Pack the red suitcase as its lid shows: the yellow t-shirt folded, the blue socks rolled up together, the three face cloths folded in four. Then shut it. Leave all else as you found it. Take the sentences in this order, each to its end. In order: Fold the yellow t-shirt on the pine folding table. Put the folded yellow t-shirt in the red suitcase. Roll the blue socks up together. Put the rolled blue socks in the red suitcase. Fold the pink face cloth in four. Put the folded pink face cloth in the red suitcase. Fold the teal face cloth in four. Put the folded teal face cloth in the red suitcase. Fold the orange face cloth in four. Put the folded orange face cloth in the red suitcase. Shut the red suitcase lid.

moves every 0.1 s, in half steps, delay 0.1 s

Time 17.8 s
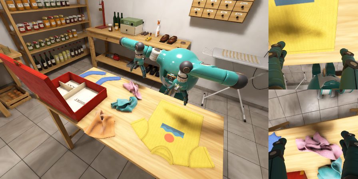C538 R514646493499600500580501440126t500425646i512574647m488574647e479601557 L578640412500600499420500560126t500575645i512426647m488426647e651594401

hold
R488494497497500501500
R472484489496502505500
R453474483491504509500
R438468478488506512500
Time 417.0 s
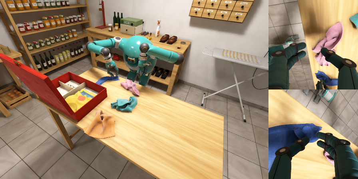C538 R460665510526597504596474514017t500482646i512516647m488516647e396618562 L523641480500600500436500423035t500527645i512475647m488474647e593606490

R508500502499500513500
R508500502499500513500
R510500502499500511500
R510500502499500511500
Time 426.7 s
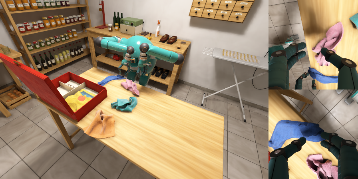C538 R479664518472596491591530528031t500476644i512524645m488524646e425601546 L523641480500600500436500423035t500527645i512475647m488474647e593606490

R506502505497496505500i500503501m500503501
R507504503498496508500
R505504503498496508500
R505504503497494505500
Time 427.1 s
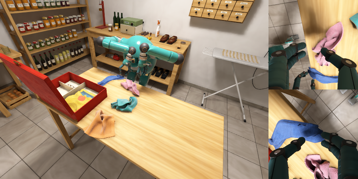C538 R481664519467594489589535530038t500472645i512527646m488527646e428599545 L523641480500600500436500423035t500527645i512475647m488474647e593606490

R505504504497494505500
R506504505497496507500
R505506503497496507500
R505506503497496505500
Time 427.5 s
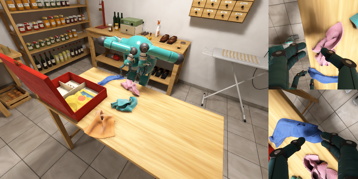C538 R482665520463592485586540533038t500472645i512527646m488527646e431598544 L523641480500600500436500423035t500527645i512475647m488474647e593606490

R504506502497496505500e514494498
R504506502497496505500e517482501
R505506503497494505500e519480502
R504506502497494507500
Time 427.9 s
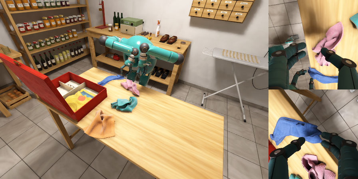C538 R483667520460590482582544535038t500472645i512527646m488527646e435596544 L523641480500600500436500423035t500527645i512475647m488474647e593607489

R502506501497496507500e518488499
R502506501499496506500
R504506502499496506500
R502508501497496507500
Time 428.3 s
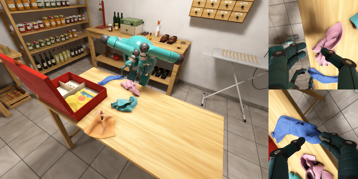C538 R483668520456588480579548537038t500472645i512527646m488527646e438594544 L523641480500600500436500423035t500527645i512475647m488474647e593606490

R502510501497498507500
R502512501497500507500
R500512500497500507500
R500514500497500507500
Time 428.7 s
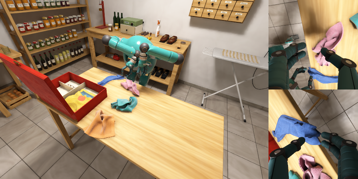C538 R483670520452584477576553537038t500472645i512527646m488527646e442595543 L523641480500600500436500423035t500527645i512475647m488474647e593606490

R502516501497500507500
R502516501497500507500
R502516501497500507500
R500516500497500507500
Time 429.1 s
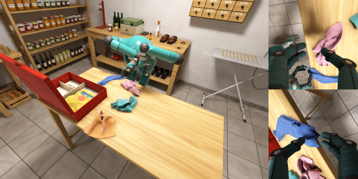C538 R484673521447581475573559535038t500472645i512527646m488527646e446596542 L523641480500600500436500423035t500527645i512475647m488474647e593606489

R500512500495500506500
R500510500495500506500
R498506499497500507500
R495504497
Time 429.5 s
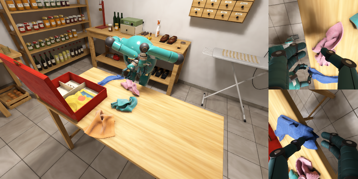C538 R484676521443577472570563533038t500472645i512527646m488527646e449598541 L523641480500600500436500423035t500527645i512475647m488474647e593606489

R487502494498500504500
R480500491
R480500491
R485500493
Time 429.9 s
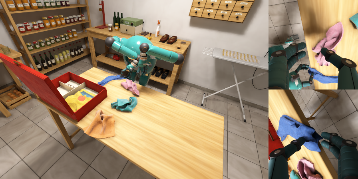C538 R480676519441576471568565533038t500472645i512527646m488527646e449598541 L523641480500600500436500423035t500527645i512475647m488474647e593606490

R493500497499500502500
hold
hold
hold
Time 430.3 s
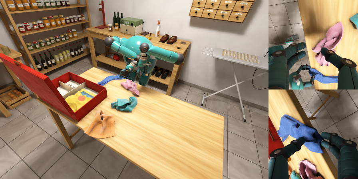C538 R479676518441575471568566532038t500472645i512527646m488527646e447598541 L523641480500600500436500423035t500527645i512475647m488474647e593606490

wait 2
R498500499500496500500
R497500501499494502500
R497500501499494502500
R497500501499492502500
R497500501499492502500
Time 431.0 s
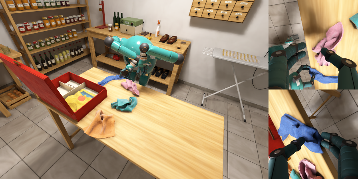C538 R479676518441575469566567535038t500472645i512527646m488527646e447598541 L523641480500600500436500423035t500527645i512475647m488474647e593606490

R497500501499494502500
R497500501499494502500
R497500501498492504500
R497500501498492504500
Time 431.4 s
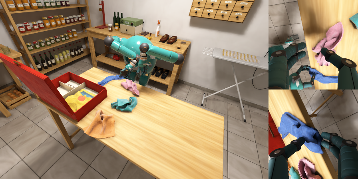C538 R478676519442574465563568537038t500472645i512527646m488527646e447597541 L523641480500600500436500423035t500527645i512475647m488474647e593606490

R497502501499492502500
R497500501499494502500
R497500501499494502500
R497500501499492502500
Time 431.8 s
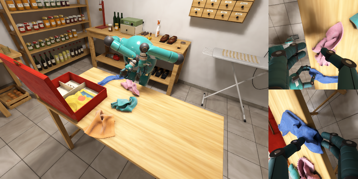C538 R478676519443572461560569540038t500472645i512527646m488527646e446596542 L523641480500600500436500423035t500527645i512475647m488474647e593606490

R497500501499492502500
R497500501499494502500
R497500501499494502500
R497500501499492502500
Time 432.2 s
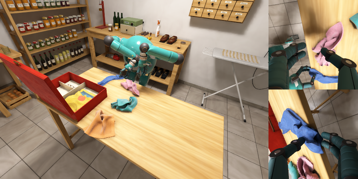C538 R477676519444571458557570543038t500472645i512527646m488527646e446596542 L523641480500600500436500423035t500527645i512475647m488474647e593606490

R496498500499492502500
hold
R498494499
R498490499502500496500
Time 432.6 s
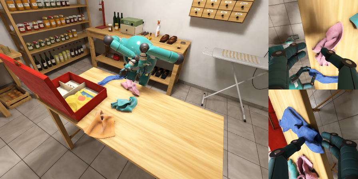C538 R476676519445570455554571545038t500472645i512527646m488527646e445595542 L523641480500600500436500423035t500527645i512475647m488474647e593606490

R498488499503502495500
R499488502
R500488500503502499500
R498488499504502497500
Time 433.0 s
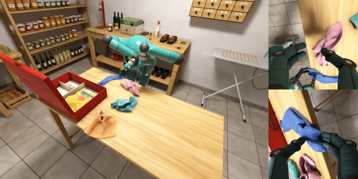C538 R476673519447572456556569545038t500472645i512527646m488527646e443594543 L523641480500600500436500423035t500527645i512475647m488474647e593606490

R498488499e490486507
R498490499502502496500e495488506
R498490499503504495500
R498492499504506495500
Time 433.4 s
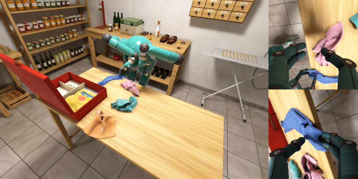C538 R476671519447574458558567546038t500472645i512527646m488527646e441591544 L523641480500600500436500423035t500527645i512475647m488474647e593606490

R498494499504506497500
R498496499502506496500
R498496499502506496500
R498496499504506497500
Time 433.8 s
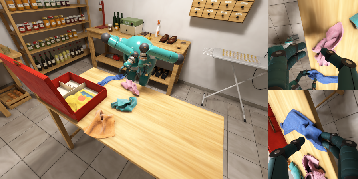C538 R475669519448576462562564545038t500472645i512527646m488527646e439591545 L523641480500600500436500423035t500527645i512475647m488474647e593606490

R498496499504506497500
R498498499502508496500
R496498498502508496500
R496498498502506496500
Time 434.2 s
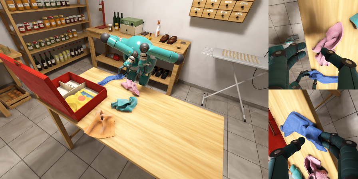C538 R475669519448579467566562542038t500472645i512527646m488527646e438591545 L523641480500600500436500423035t500527645i512475647m488474647e593606489

R498500499501506498500
R498500499501508498500
R496500498501508498500
R496500498501506498500
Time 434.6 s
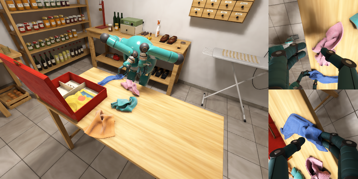C538 R474669518448580470569560540038t500472645i512527646m488527646e437592545 L523641480500600500436500423035t500527645i512475647m488474647e593606489

R496500500501506498500
R496500500501508498500
R496500498501508498500
R498500499501506498500
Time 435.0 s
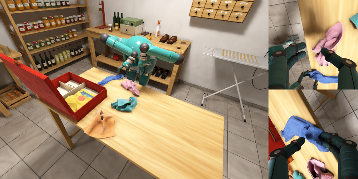C538 R474669518447581473572559537038t500472645i512527646m488527646e437592545 L523641480500600500436500423035t500527645i512475647m488474647e593606489

R496498498501506498500
R496498498501508498500
R496500498501508498500
R497500501501506498500
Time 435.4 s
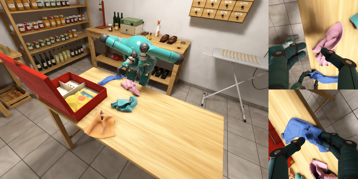C538 R473668518447582476575558533038t500472645i512527646m488527646e436592545 L523641480500600500436500423035t500527645i512475647m488474647e593606489

R497500501
hold
hold
R503502499t500505500i500495500m500495500
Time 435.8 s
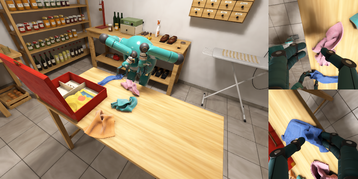C538 R472668518447582478576557531038t500472645i512527646m488527646e435593545 L523641480500600500436500423035t500527645i512475647m488474647e593606489

R504504500
R504504502t500505500m500495500
R504504502t500505500i500495500m500495500
R504504502t500505500m500495500
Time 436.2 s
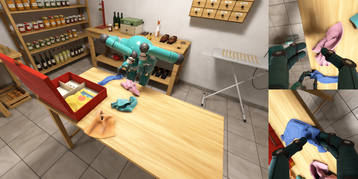C538 R473669518447582478576557531028t500477645i512522646m488522646e436593545 L523641480500600500436500423035t500527645i512475647m488474647e593606489

R504504502t500505500i500496500m500495500
R504502502t500505500i500495500m500495500
R504502502502502501500t500505500m500495500
R504504502t500505500i500495500m500495500
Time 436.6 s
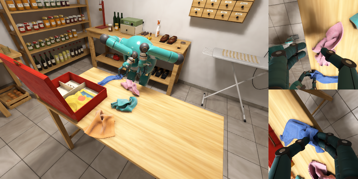C538 R474670519447582478576557531016t500483645i512517646m488516647e437593544 L523641480500600500436500423035t500527645i512475647m488474647e593606489

R504504502500500500500t500505500i500495500m500495500
R504504502t500505500i500495500m500495500
R504504502t500505500i500495500m500495500
Rt500505500i500495500m500495500
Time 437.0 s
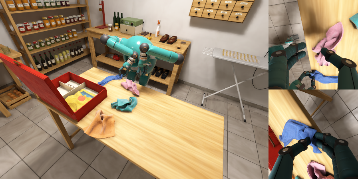C538 R475671519447582479576557531004t500490646i512511647m488510647e438594544 L523641480500600500436500423035t500527645i512475647m488474647e593606489

Rt500505500i500495500m500494500
Rt500506499i500494499m500494499
Rt500502499i500493499m500493499
Ri500493499m500492499
Ri500492499
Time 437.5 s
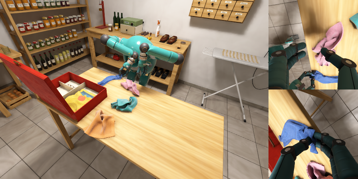C538 R475671519447582479576557531000t500490647i512508648m488507648e438594544 L523641480500600500436500423035t500527645i512475647m488474647e593606489

Rt500505498i500496498m500496498
Rt500510496i500494496m500493496
Rt500515494i500490495m500490495
Rt500520491i500486494m500485493
Ri500486494
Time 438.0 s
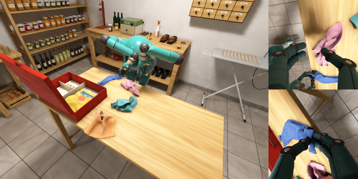C538 R475671519447582479576557531000t500491647i512507647m488505648e438594544 L523641480500600500436500423035t500527645i512475647m488474647e593606489

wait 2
R500498500501500498500
R500498500502502496500
R498496499503502493500
R498496499502502490500
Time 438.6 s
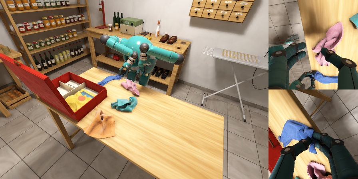C538 R475671519448583480577556531000t500491647i512507647m488505648e437594544 L523641480500600500436500423035t500527645i512475647m488474647e593606489

R497496501502502490500
R496496500504502491500
R496496500504502491500
R496496498502502492500
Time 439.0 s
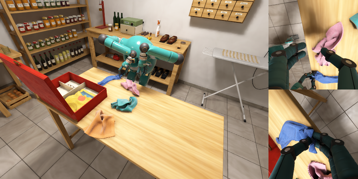C538 R474670519454587483581549531000t500491647i512507647m488505648e433594545 L523641480500600500436500423035t500527645i512475647m488474647e593606490

R498496499502502492500
R497496501504502491500t500518491
R496496500504504491500
R496496498504504491500
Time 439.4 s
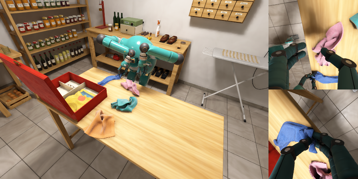C538 R473669519460591486585542530000t500491646i512507648m488505648e428595547 L523641480500600500436500423035t500527645i512475647m488474647e593606489

R496496498502502490500
R497498501502502490500
R497498501504502491500
R496498498504502491500e486500507
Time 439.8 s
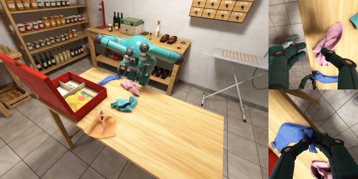C538 R473668519466593488588536530000t500491646i512507648m488505648e425596548 L523641480500600500436500423035t500527645i512475647m488474647e593606489

R496498498502502490500
R496496500502502492500
R497498501502502490500
R496498498502502490500
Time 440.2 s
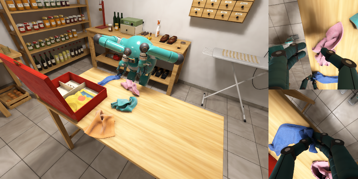C538 R472668519472595491591530529000t500491646i512507648m488505648e421596549 L523641480500600500436500423035t500527645i512475647m488474647e593606490

R496498498504502491500
R496498498504502491500
R496498498502502490500
R496498500502502490500
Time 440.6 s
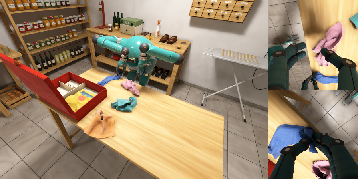C538 R472667519479597493593522528000t500491646i512507648m488505648e417597551 L523641480500600500436500423035t500527645i512475647m488474647e593606490

R497498501502502490500
R496498500502502490500
R496498498502502492500
R496498498502502492500
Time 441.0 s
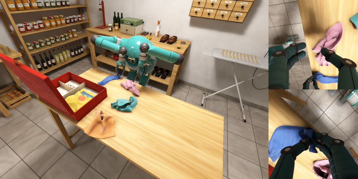C538 R471667519486599495595515527000t500491646i512507648m488505648e413599553 L523641480500600500436500423035t500527645i512475647m488474647e593606490

R496498498502502490500
R496498500502502490500
R496498500504502491500
R496500498504502491500
